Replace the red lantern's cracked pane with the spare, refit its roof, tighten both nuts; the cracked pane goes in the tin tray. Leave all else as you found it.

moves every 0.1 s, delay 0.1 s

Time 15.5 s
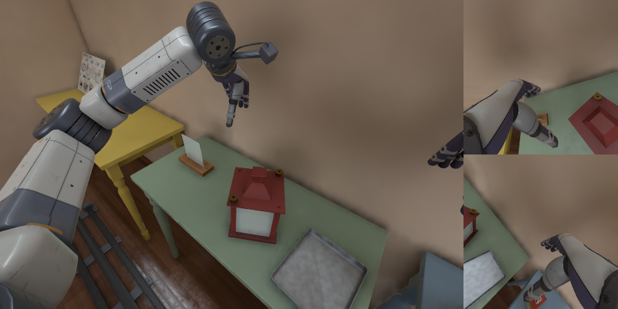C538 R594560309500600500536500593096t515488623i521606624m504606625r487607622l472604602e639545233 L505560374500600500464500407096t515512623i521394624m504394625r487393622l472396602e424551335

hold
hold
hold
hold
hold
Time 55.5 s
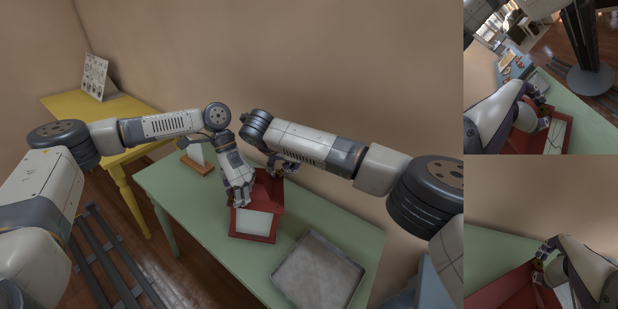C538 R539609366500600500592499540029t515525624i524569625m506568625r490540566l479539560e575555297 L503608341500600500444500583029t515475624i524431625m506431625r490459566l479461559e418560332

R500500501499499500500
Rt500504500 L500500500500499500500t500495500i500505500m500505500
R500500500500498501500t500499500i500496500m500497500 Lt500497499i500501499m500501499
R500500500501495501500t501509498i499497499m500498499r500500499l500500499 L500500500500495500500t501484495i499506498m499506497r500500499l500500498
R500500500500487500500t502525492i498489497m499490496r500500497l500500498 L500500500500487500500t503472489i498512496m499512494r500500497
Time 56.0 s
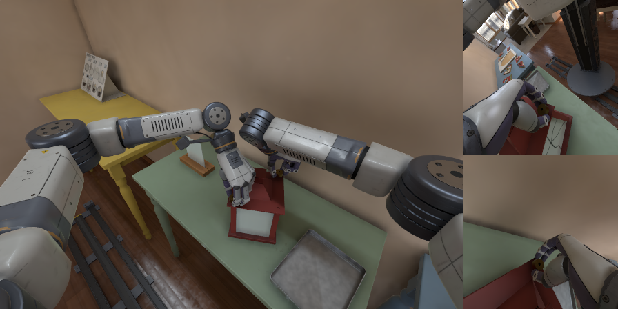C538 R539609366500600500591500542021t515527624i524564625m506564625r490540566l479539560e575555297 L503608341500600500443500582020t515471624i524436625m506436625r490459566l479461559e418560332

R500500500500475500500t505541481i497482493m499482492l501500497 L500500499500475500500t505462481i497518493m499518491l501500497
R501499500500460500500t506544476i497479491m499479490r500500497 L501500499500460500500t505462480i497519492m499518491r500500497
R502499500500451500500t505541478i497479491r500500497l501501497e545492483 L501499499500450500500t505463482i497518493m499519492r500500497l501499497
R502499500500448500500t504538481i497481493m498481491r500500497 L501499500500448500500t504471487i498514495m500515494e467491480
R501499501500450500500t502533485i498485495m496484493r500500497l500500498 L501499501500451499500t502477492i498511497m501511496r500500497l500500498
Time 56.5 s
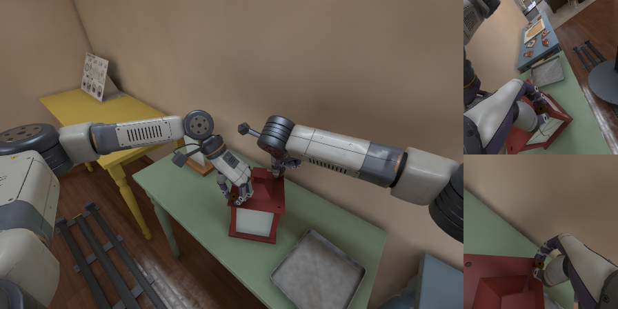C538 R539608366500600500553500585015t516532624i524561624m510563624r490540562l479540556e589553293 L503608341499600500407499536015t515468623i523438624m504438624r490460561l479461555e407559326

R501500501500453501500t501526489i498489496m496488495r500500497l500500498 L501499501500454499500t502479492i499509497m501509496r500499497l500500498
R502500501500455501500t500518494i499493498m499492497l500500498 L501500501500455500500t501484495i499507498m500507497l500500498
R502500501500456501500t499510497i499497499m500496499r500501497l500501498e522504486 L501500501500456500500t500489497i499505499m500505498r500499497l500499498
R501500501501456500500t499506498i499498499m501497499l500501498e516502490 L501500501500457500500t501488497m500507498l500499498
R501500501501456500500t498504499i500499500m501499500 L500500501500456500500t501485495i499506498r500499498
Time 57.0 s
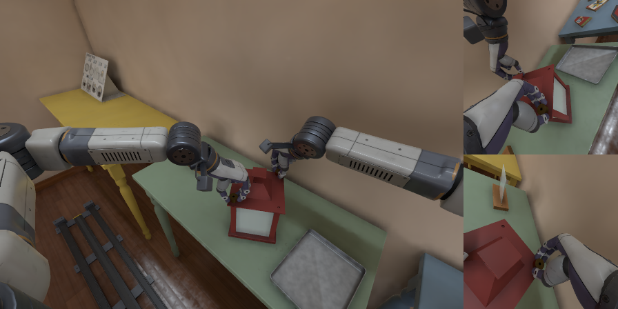C538 R539608366500600499477501597016t516531624i524562625m506563625r490540558l479540553e604554286 L503608340500600500408500460017t515469624i524438625m506437625r490459557l479460552e398555321

R501500501500457501500m500497499r499502500 L500500501500457500500t502485495m500508497l500499499
R501500501500457501500t499510497i499495499m499495498l500501500 L500500502500456500500r500498499
R501500501500456501500t499518494i498492497m499491496 L500500502500455500500t501490498i499504499m500506498
R501500501500454500500i498491497r500501499 L500500501500454500500t501488496i498505498m499507497l500499500
R500500501499452500500t499519494i499490497m500490496 L500500501500452500500t501484495i498507498m499508497e547502523
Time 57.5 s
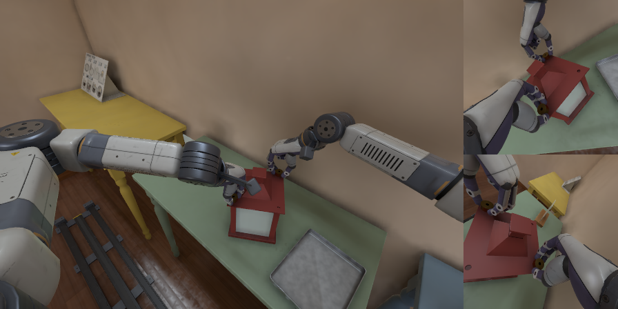C538 R539608366500600500417500556016t516531624i523562625m506563625r490542557l478542552e604561285 L503608341500600500460500408017t515469624i524438625m507437625r490457556l478459551e407557327

R500500501499454500500t499521492i499489496m500489495l500500499 L500500501500454500500t501486496i499506498m499507497
R500500501500455500500t499522492i498488496m500488495 L500500501500455500500i499506498e547492518
R500500501500462501500t499520493i498490497m500489496 L499500501500463501500t502483494i499507498m500508497e539485513
R499500501500477500500 L499499501500478501500t502485495i499506498m500507497
Rt499519494i499491497m499490496
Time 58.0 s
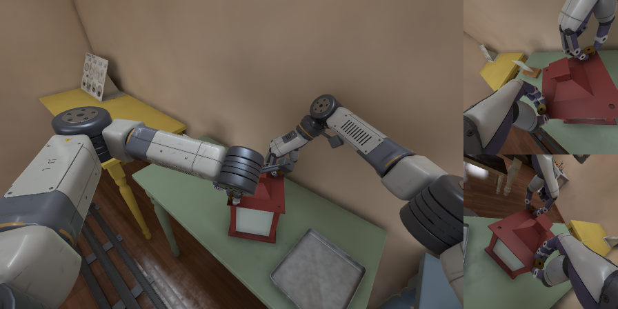C538 R539608367500600500401500487016t516532624i524562625m507563625r490543556l478542551e584563295 L503608341500600500530500404017t515469624i524438625m506437625r490457556l478458551e429555336

R499500500t498516495i499492497m499492497 Lt502483495i498507498m500508497
Rt498514496i499493498 L499500501500500500500t502480493i498508497m500509496
Rt498513496i499495498m500493497 Lt503477492i498510497m500511496
Rt499511497i499496499m500494498 Lt502481493i499508497m500509496
R500500501499503500500t499505499i499498499m500497499 L499500501500504500500t501492498i500503499m500504499
R500500501499508500500t500499500i500501500m500501500 L499500501500508500500t500501500i500499500m500499500e492487498
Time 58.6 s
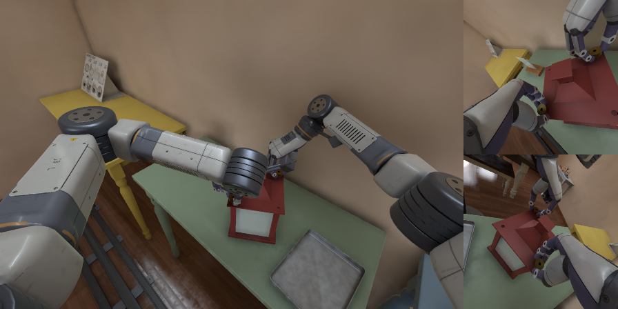C538 R539609366500600501401500484016t516531624i524562625m506563625r490543556l478542551e580562296 L503609341500600500533500406016t515469624i524439625m507437625r490457556l478458551e431555337

R500501501500522500500t500497500i500503500m500503500 L499500501500522500500t500503500i500497500m500497500e481481493
R500501500500537500500t500496500i500505500m500505500 L499500500500536500500t499504500i500495500m500495500
R501500499500546500500e551504476 L499500500499546500500i500496500
R499498499500547501500m500502500 L499499500499548500500i500498500e449504479
R498499499501547501500 L499500499500549500500t500501500i500499500r500501502l500500502
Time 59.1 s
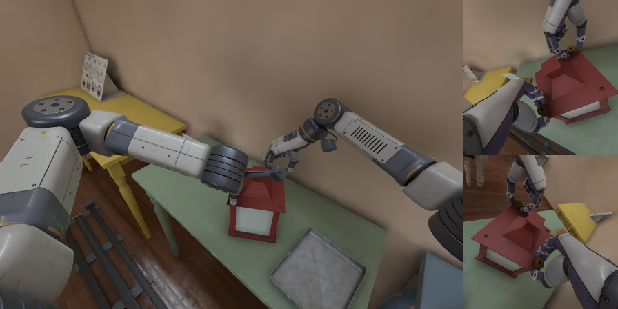C538 R539607367501600500404501527025t515527624i524567625m506567625r490543556l478542551e595564289 L503607341500600500492500400025t515474624i524434625m507433625r490457556l478458551e419548333

R499501499501546501500t500499500i500501500r500499502l501499504 L499501499501547499500i500498500m500499500r500502506l501502505
R500500500500544501500m500501500r500498506l500499503 L500500500500546499500t500501500i500498501r500502504l501503505
R500500500500544501500r500499505l501498506 L500500500500545499500r500502506l501502505
R499500501500544500500r500499503l500500503 L500500500500544499500r500501505l500500503e481496486
R499499501500543500500i500501500r500500502l500500503 L500499501500543499500r500501505l500500502
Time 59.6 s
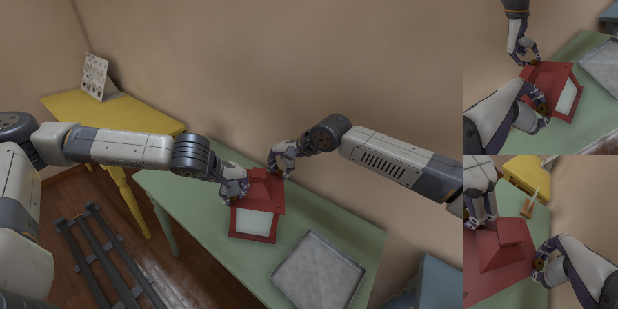C538 R539608366500600500450500587028t515526624i524568625m506569625r490541561l478540554e606557283 L503608340499600500423499436028t515475624i524431625m507431625r490459561l478461556e401551323

R499500501500542500500r500500502l500500502 L500499501500542499500r500500502l500500502
R500499501500542500500r500500502 L500499501500542499500r500500501
R500500500500542500500r500500502 L500500501500542499500
R500500500500546500500r500500502l501500501e469495517 L500500500500546499500e516519512
R500501500500552500500 L500501500500552500500
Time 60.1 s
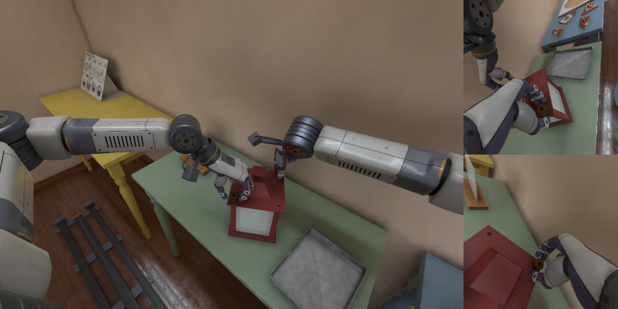C538 R539607366500600500520500598028t515525624i524569625m506569625r490541564l478540558e599553288 L502607341499600500400499502029t515475624i524431626m507431625r490460566l478460559e400551322

R499500500500557500500r500499501 L500501499500557500500
R499501500500558500500r500499501l500499501e445504519 L501500500500558500500
R500500499499546500500 L501499500499546500500
R500501499499524500500 L501500500500524500500
hold
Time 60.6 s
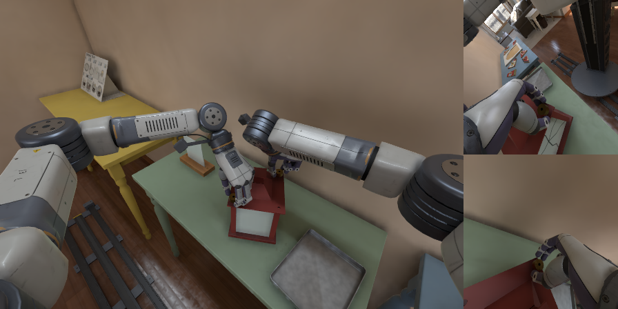C538 R539608366500600501589500546028t515525624i524569625m506569625r490540566l479539559e577554296 L503608340500600500439500579029t515475624i524432626m507431625r490460566l478460559e416558331

hold
hold
R500500501500499500500t500505500i500496500m500495500 L500500500500499500500t500496500i500506500m500504500
hold
R500500500500498500500 L500499500500498500500t500496500m500504500
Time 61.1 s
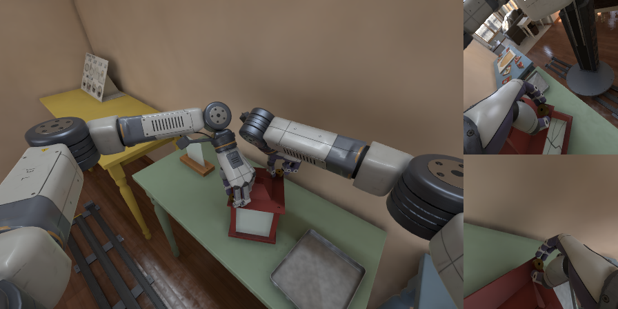C538 R539608366500600500591500541027t515526624i524568625m506568625r490540566l478539560e575555297 L503608341500600500444500583027t515474624i524432626m507432625r490460566l478460559e418559332

R500500500500497500500t500499500i500496500m500497500 L500500500500497500500t500499500m500501500
R501500500500490500500t501511497i499496499m500496498r500500499l500500499 L500500500500489500500t502483495i499509497m499507497r500500499l501500499
R501500500500479500500t502524492i498491497m499490496r500500497l501500497 L500500500500479500500t504468486i497517493m499515493r500500497l501500497
R500500500500464500500t502521493i498493498m499492497 L500500500500464500500t504471488i497516494m499513494
R501499500500453500500t501521493i499492498m500492497r500500497l501501497e543494485 L500499500500453500500t503474490m500512496r500500497e466492482
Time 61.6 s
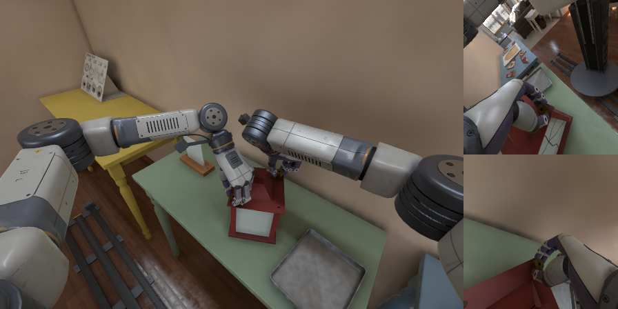C538 R539608366500600500584500554017t516530624i523563625m506562624r490540565l478539559e579554296 L503608340500600500432500573016t515469623i524438625m506437624r490460565l479460558e414559330

R501499500500448500500t501523491i499490497m500491496r500500497l501501497 L501499500500449500500t503476491i498514495m500511496r500500497l500500498
R501499501500449500500t501526490i499488496m500489495 L501499500500450500500t503477491m500510496l500500498
R501499501500451500500t501527489r500500497l500500498e536501481 L500499500500452499500t503481493i498511496m499508496r500500497l500499498
R501499501500454501500t501529488i498486495m500487494r500500497l500500498 L500499500500454499500t503485495i498508497m499506497r500500497l501499498
R501499501500456501500t500526490i498488496m500488495l500500498 L500499500500456499500t503486496i498508498m500506498l500499498
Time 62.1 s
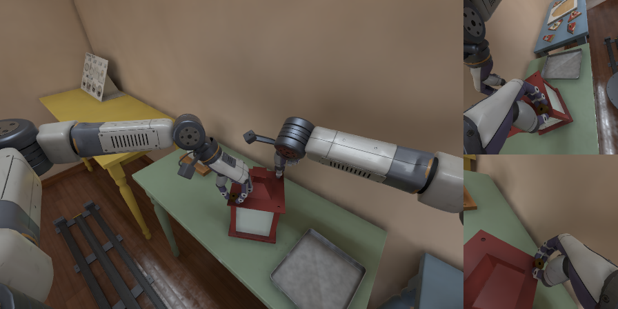C538 R539608366501600499518501598015t517532624i524563625m506561624r490540560l479540554e598553288 L503608341499600500400499501015t514468623i525439625m506437624r490460560l479460555e400554322

R500499501500456501500t500523491i498489496m500490496r500501498l500501498e517503489 L500499501500456500500r500499498l500499498
R500499501501456501500t499521493i498491497m499491497r500501498 L500499501500456500500t502487496l500499498
R500499501501457501500t498516495i498494498m500493498l500501499 L500500501500456500500t502488496r499499498
R500500501500457501500t498514495m500494498r499501499l500501499 L500500501500456500500t502489497i498508497m500505498r499499499
R500500501500457500500t498511496i499495498m500495498 L500500501500457500500t502490497l500500499
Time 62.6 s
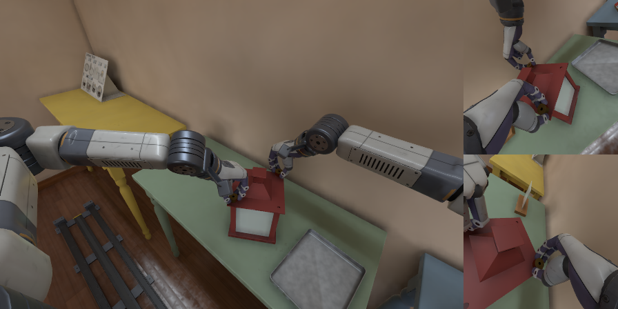C538 R539608366500600500447500585015t516532624i524563625m506562625r490541557l479541552e606557284 L503608340500600500426500433016t515468624i525438626m507437625r490459557l479458552e401554323

R500500501500454500500t498510497i499494499r500502499 L500500501500455500500t501491498i498507498r500498499
R500500501500453500500t498513496i499493498 L500499501500453500500t501491498m499504499
R500500500500452501500t499520493i498490497m500491496 L500499500500452500500t501490497
R500500500500453500500t499521493 L500500500500453500500
R499500500499458500500i498490497r499501500 L499500500500458500500
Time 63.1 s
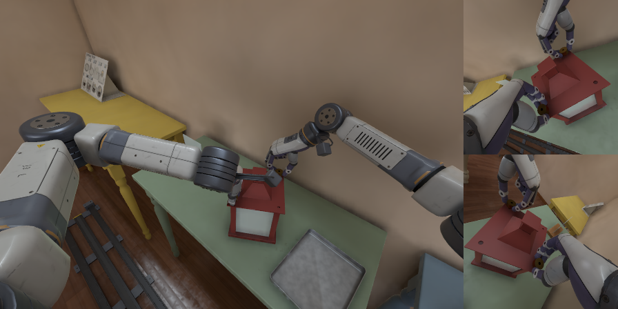C538 R539608367500600500403500523016t516532624i524563625m506562625r490543556l478541551e595564290 L503608341500600500494500400017t515469624i524438626m506437625r490457556l478458551e419556333

R499499500499474500500t498519494 L499499500500474501500t502491498
Re481496506 Lt502492498i499506498m501503499e513473503
R499499499500498499500t498517494i498491497m500492497
Rt498516495i498492498m500493498 L499499500
Rt498514496i499493498m500494498 Lt501490497i498506498
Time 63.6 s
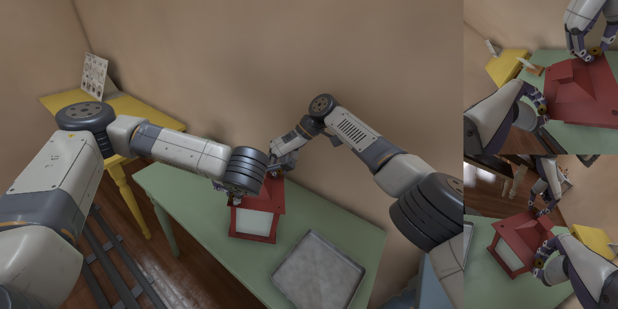C538 R539608366499600500401499484016t515532624i524563625m506562625r490543556l478541551e580562296 L503608341500600500533500406017t515470624i524438625m506437625r490457556l478458551e431551337

Rt499512496i499494498m500494498 Lt501492498i498505498
Rt499511496i499495498m500495498
R500500500500501500500t499507498i499497499m500497499 L499500500500501500500t501494499i499504499m500502499
R500500500500504500500t500502500i500499500m500499500 L499500500500504500500t500498500i500501500m500501500e495495499
R500500500500511500500t500499500i500501500m500501500 L499499500500511500500t500501500i500499500m500499500e489493497
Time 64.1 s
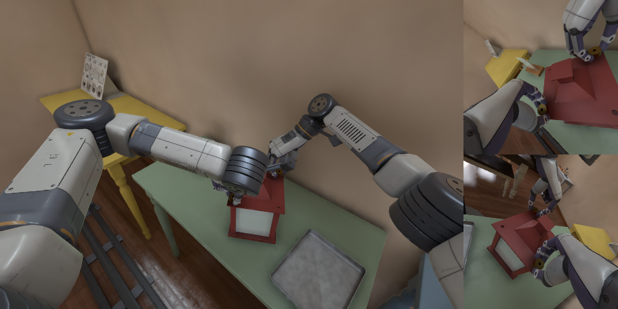C538 R539608366500600500401500485017t515531624i524563625m506562625r490543556l478541551e580562295 L503608341500600500532500405018t515470624i524438625m507437625r490457556l478458551e431551337

R500500500500526500500t500497500i500503500m500503500e537505486 L500500500500526500500t500503500i500497500m500496500
R500500500500539500500t500495500i500506500m500506500 L500500500500539500500t499504500i500496500m500495500
R500500499500546500500t500495500i500506500r500500503l501498503 L499500500500546500500e452496481
R499500499500547500500t500497500i500503500r500498506l501498506e538493480 L499499499500547499500t500502500
R499500500501547501500r501496505l500499504 L500499499500547499500i500497500m500499500r500501504l500501503
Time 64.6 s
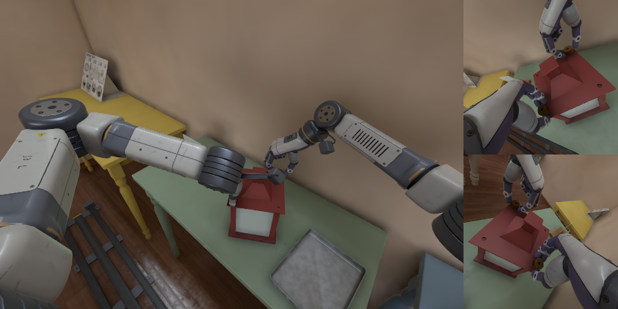C538 R539608366501600500405501532027t515526625i524568625m506568625r490543557l478541552e597564289 L503608341499600500486500401026t515474624i524434626m507433625r490457556l478458551e418548332

R499499500501545501500r500498505l500499502 L500499500500546499500
R500500499500545501500r500500502l500500502 L500501500500545500500r500502507l501502506
R500499500500544501500r500500502l500500503 L500501501500544500500l500501503
R500500501500543500500r500500502 L499500501500543499500r500500503
R499500501500542500500r500500502 L499499501500542499500r500500502l500500502
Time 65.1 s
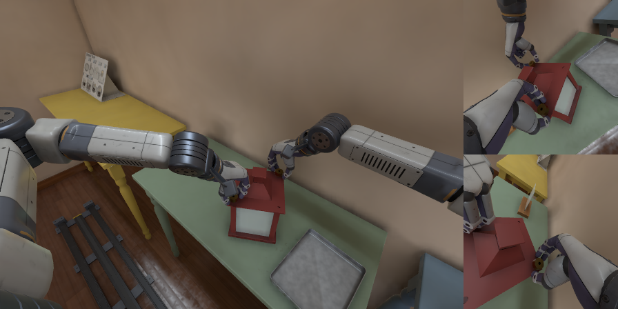C538 R539608366500600500454500589030t514524624i524569625m506569625r490541563l478539557e606556284 L503608340499600500420499440029t515475624i524431626m507432625r490459562l479460556e401549322

R499499501500542500500r500500502l501500501 L500499501500541499500r500500502
R500500500500542500500 L501500501500541499500
R500500500500542500500 L501500501500542500500r500500502l500500502e510515509
R500500500500546500500 L500501500500546500500r500501501
R500500501500552500500 L500501499500553500500e528525518
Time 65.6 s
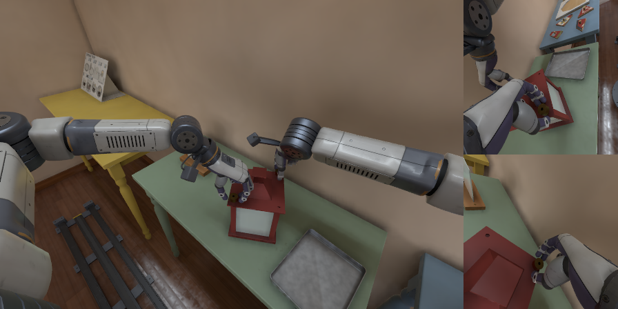C538 R539608366500600500524500597030t514524624i524569625m506569625r490540566l479539559e598553289 L503608341500600500400500506029t515475624i524431626m507432625r490459565l478461558e401552322

R499501500500558500500 L500501499500558500500l501500501
R499500500500557500500 L500500500499557500500
R499500499500541500500 L501499500499541500500
R500501499499520500500 L501499500500520500500e517499508
hold
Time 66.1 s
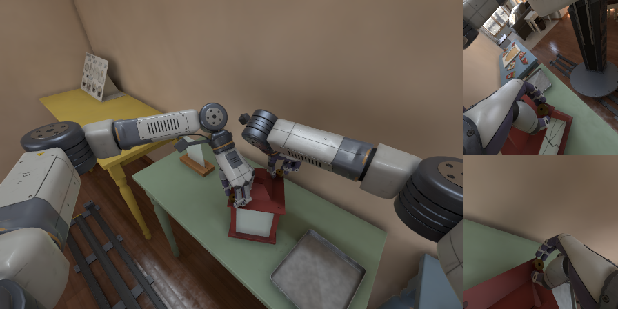C538 R539608366500600501589500545030t514524624i524569625m506569625r490540566l479539559e577556296 L503608340501600499440501580029t515475624i524431626m507432625r490460566l479461560e417561331

hold
hold
R500500501500499500500t501505500i500496500m500495500 L500501500500499500500t500495500i500506500m500504500
hold
R501500500500498500500t500505500m500495500 L500501500500498500500t500495500i500506500m500504500
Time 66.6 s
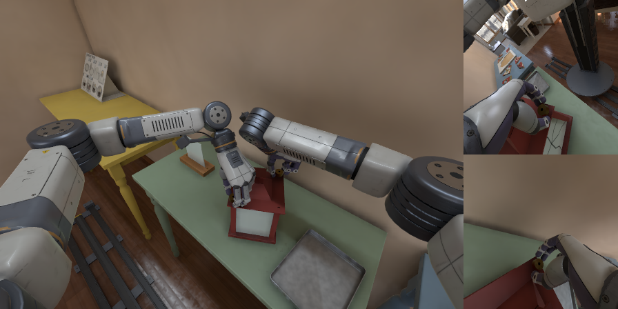C538 R539608366500600500591500541028t515525624i524568625m506568625r490540566l479539559e575556297 L503608340500600500444500583027t515474624i524432626m507432625r490460566l479461560e418560332

R500500500500497500500t500504500i500496500m500497500 L500500500500497500500t500496499i499502499m500501500
R500500500500489500500t501508498i499497500m500496499e510495498 L500500500500489500500t501483494i498507497m499506497r500499498l500500498
R500500500500479500500t503526490i498489496m500488494r500500497l500500498 L500500500500479500500t503471489i498513495m499512495r500500497
R501500500500463500500t505539480i497483493m499481490 L500500499500464500500t504468486i498515494m499514493l501500497
R502500500500450500500t503534484i498486494m499483491r500500497l501500497e545495484 L501500499500453500500t505466484i498517493m499515493r500500497
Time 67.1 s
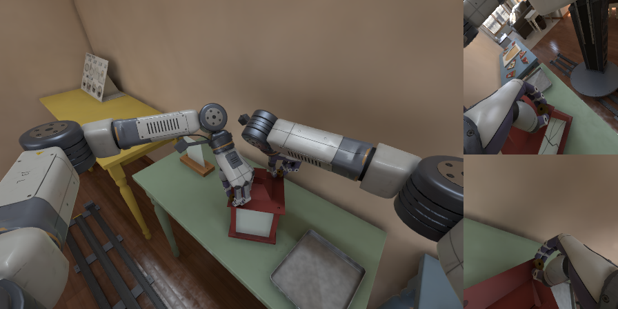C538 R539609366500600500584500554017t516531624i523563625m506563625r490540565l479539559e579555296 L503609341500600500432500574017t514469624i523437625m506437624r490460564l479461558e414560330

R502499500500445500500t502532485i498486495m499483492r500500497 L501499500500448500500t505470486i497515494m499514493r500500497l501500498e466490480
R502499501500447500500t501529487i499487496m500485493r500500497l501501498 L501499500500449500500t504478492i498510497m500510496r500500497l500500498
R502499501500450501500t500527489i499488496m500486494l500500498 L501499501500452499500t503480492i498509497m500509496r500500497l500500498
R501499501500452501500t499523491i499491497m500489495r500500497l500500498 L501499501500455499500t503481493r500500497l500500498
R501499501500454501500t498517494i499494498m500491497l500500498e522501486 L501499501500457500500l500499498
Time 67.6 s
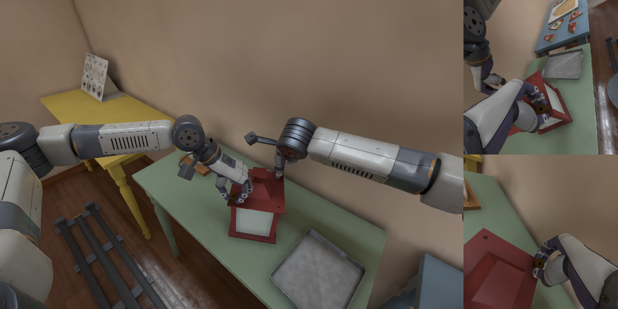C538 R539608366500600499514501599015t517532624i524562624m506562625r490540561l479540555e599554288 L503608341500600500400500500016t515468624i524438625m506437624r490460560l479460555e400556322

R501500501501454501500t497513496i499496499m500493498r500501497l500501498 L501499501500457500500t502485495i498507497m500507497r500499497l500499498
R501499501501456501500t497510497i499497499m500494498l500501498 L501499501500458500500t502487496i498506498m500506498l500499498
R501500501500456501500t497509497i499498499m500495498l500501498 L501499501500457500500t502483494i498508497m500508497
R500500501500456500500i499497499m500494497r499501498 L500499502500457500500t503477491i498512496m500511495r499499499l500499499
R500500501500456500500t498513496i499495499m500492497l500501499 L500499501501457500500t503474490i498513496m500512495r499498499l500499499
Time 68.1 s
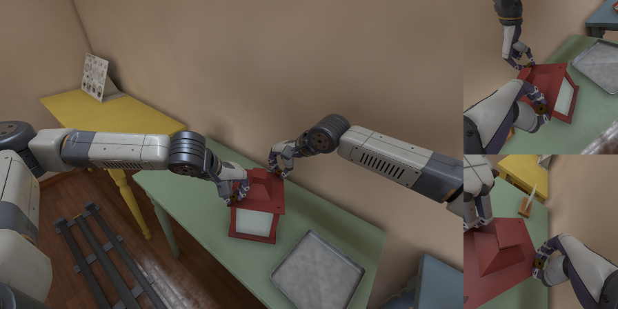C538 R539608366501600500441501581017t516531624i524563625m506563625r490541557l479541552e606558284 L503609340500600499425499434017t515468623i523437625m506436624r491459557l479459552e401555323

R500500501500453501500t499520493i499492498m499489495r500501499 L500499501501455500500t503471487i498515494m499514493
R500500501499449501500t499526490i498488496m499486494r500502500 L500499501500452500500t503474490i498513496m499512495
R500499501500457501500t499525490 L500499502500460500500t502481493i498509497m499509496r500499499e541502519
R499499500500476501500t499524491 L499499502500478500500t502482494
Rt498523492i499490497r500500499 Lm500508497r500499500
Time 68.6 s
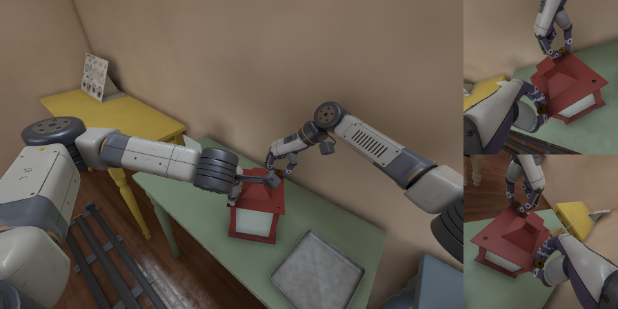C538 R539608366500600500401500517015t516532624i523562625m506563625r490543556l478542551e593565290 L503608340500600500490500401016t515468624i524439625m506437624r490457556l478458551e418558332

R499499500500498500500t498521492i499491497m500487495 Lt503480493
Rt498517494i499493498m500490496 Lt503476492i499512497m500511496
Rt498511496i499497499m500493497 Lt503476491
R499500501500501500500t498507498i500498499m500495498 Lt502482494i499509497m499509497
R499500501500504500500t499503500i500499500m500498500 L499500500500504500500t500494498i499502499m500503499
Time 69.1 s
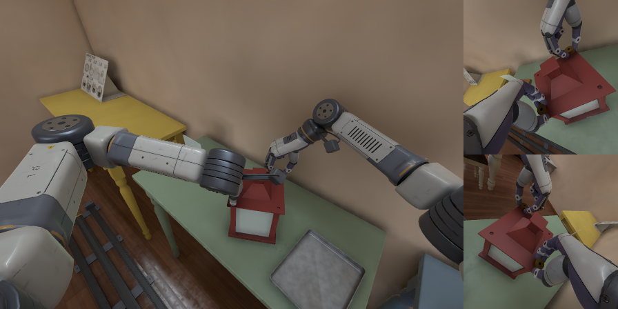C538 R539608366500600500400500509016t515531624i523562625m506563625r490543556l478542551e591564292 L503608340500600500496500400016t515469624i524439625m507437624r490457556l478458551e420558333

R500500501500510500500t501500500i500501500m500501500 L499500500500510500500t500501500i499498500m500498500
R500500501499526499500t500498500i500503500m500503500 L499500501500526500500t500503500i499496500m500496500
R500501500499542499500t500496499i500505500m500505499 L499500501500540501500t500503500i499496500m500496500
R500500499500548500500m500504500e534488482 L499500500500545500500m500497500
R500500499501546501500 L499500499500545500500m500499500e463495478
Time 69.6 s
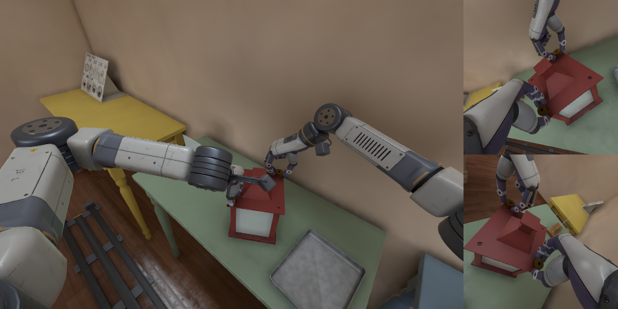C538 R539608367501600499409501541022t515528624i524565625m506566625r490543556l478542551e599564288 L503608341500600500466500406023t515473624i523435625m506434625r490457556l478458551e411557329

R500500499501545501500t500498500m500501500r500498504l500498504e515482492 L499500499499544500500t500502500i500499500r500502503l500501503
R499500500500545501500r500499504l500499503 L499500500499543500500i501498500m500499500r500501503
R499500500500545501500t500499501r500498507l501498506e501492499 L500501500499543499500r500502507l501502506e486494490
R500499501500546500500i500501500l500500503 L500500501500544499500r500500504
R500500501500547500500r500500504l500500503e484491512 L500499501500544499500i500499500r500501502l500500503
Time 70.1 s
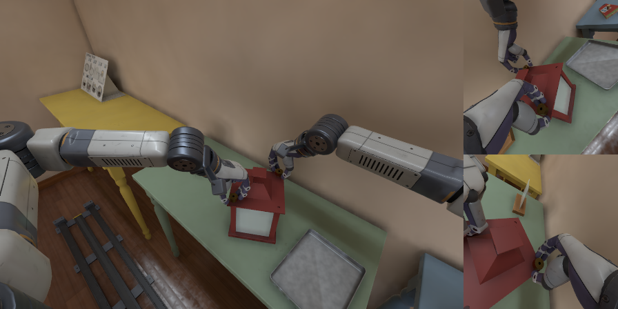C538 R539608366500600500463500593028t515525624i524568625m506569625r490541560l478540555e606557284 L503608340499600500411499454028t515475624i524432625m506432625r490458559l478460554e399555321

R500500501500548500500i500501501r500500502l500500502 L500499501500545499500r500500502l500500502
R499500501500548500500r500500502 L500500501500546499500l500500502
R499500500500550500500r500500502 L500501500500548499500r500500502l501501502
R500500500500552499500r500500502l501500501 L501500500500550500500r500500502
R500500500500553499500e452500520 L501500500500551500500e536506521
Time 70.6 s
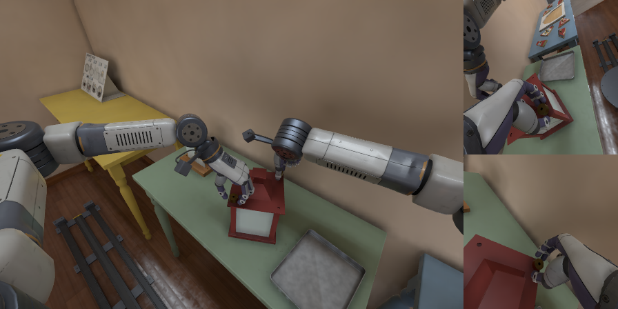C538 R539608366499600500542500591029t515525625i524569626m506569625r490541565l478540558e594555291 L503608341500600500404500529028t515475624i524431625m506432625r490459564l478461559e404557324

R500500500499553500500 L501500500500551500500
R500500499499540500500l500499501 L500500500500537500500r500501501
R499501498499520500500 L500500499500518500500
R500500499
hold
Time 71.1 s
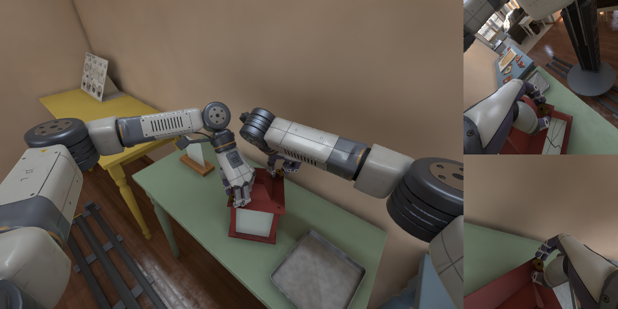C538 R539608366500600500591500541029t515525625i524569626m506569625r490541566l479539560e575556297 L503608340500600500444500583028t515475624i524431625m506432625r490460566l479461559e418559332

hold
L500500501
Rt500503500i500496500m500498500 Lt500499500i500502500m500501500
Rt500506500i500494500m500495500 Lt500496500i500504500m500504500
R500500501500499500500i500493500 L500500501500499500500i500504500
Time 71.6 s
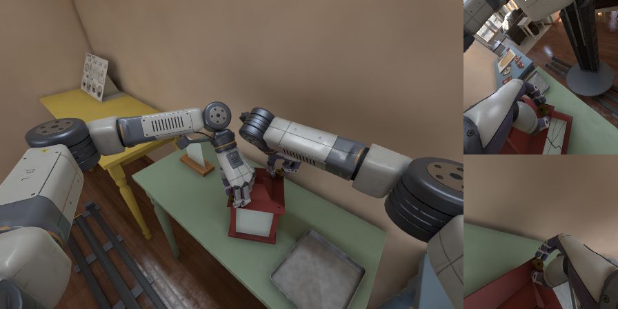C538 R539608366500600500591500541028t515525625i524568626m506568625r490541566l479539560e575556297 L503608340500600500444500583028t515475624i524432625m506432625r490460566l479461559e418559332

Rt500505500m500495500 Lt500496500i500505500m500504500
R500501501500499500500t500502499i500497499m500499500 L500500501500498500500t500497500i500505500m500504500
R500501501500496500500t501512497i499494498m500497499r500500498l500501498e505496499 L500500500500495500500t500501500i500502500m500501500
R500500500500491500500t502519494i498491497m500493497r500500497l501500497 L500500500500491500500t500491498i499504499m500503499r500500499l500500499e493498497
R501499500500485500500t503523492i498490496m499491496 L500500500500486500500t502481494i498508497m499507497r500500497l500500497
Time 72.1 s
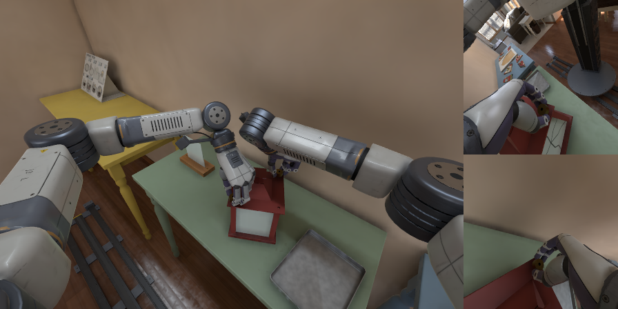C538 R539608367500600500590500543018t515529624i524562626m506563625r490541566l478539559e576556297 L503608341500600500441500581020t515472624i524437626m506436625r490460566l479461559e417559332

R501499501500481500500t503523491i498489496m499490495r500500497l501501497 L500499500500481500500t503475491i498511496m499510495l501500497
R501498501500475500500t503524491i498488496r500500497l501501497 L501499500500475500500t503478492r500500497
R501498501500469500500m500491496 L501498500500469500500t502484495i499509497m500509497r500500497l501499497e477493488
R501498501500461500500r500500497l500500498e534496487 L501498501500461500500t502482494i499510497m500510497
R501498501501454500500l500500498 L501498501500454500500t502479492i498511496m500511496r500500497
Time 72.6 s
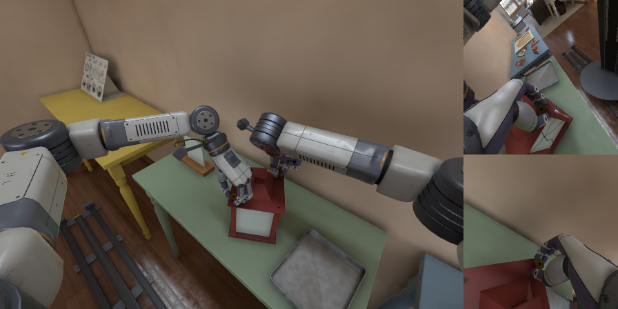C538 R539608366500600499569500572015t515531624i524561625m505562624r490540561l479540555e586554294 L503608341499600500416500555016t515469624i524438625m506437624r490460562l479461556e409557328

R501498501501452501500 L500499501500452499500t502477492i498512496m499512495r500500497l500500498
R501498501500454501500t502523491r500501497l500501498e533502482 L500499501501454499500t502476492m499513495l500500498
R501499501500456500500 L500499501500456499500r500499498
R501500501500457500500e521503487 L501499501500457500500l500499498e495501497
R501500501500456501500e516501490 L501500501500456500500e502513502
